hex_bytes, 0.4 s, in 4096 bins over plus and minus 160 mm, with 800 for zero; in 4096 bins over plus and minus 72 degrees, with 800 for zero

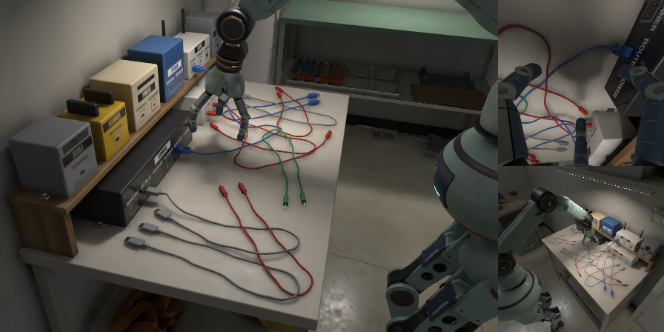R -55 487 948, -15 99 7, -85 -17 49, 113, tips 0 -66 147, 55 32 147, -55 32 147. Base. Camera 565, 2 54 84, 100 -4 0

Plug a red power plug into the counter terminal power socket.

53990097A8ED7CB98868F8008747FA76D7A77F98927AA800800800800
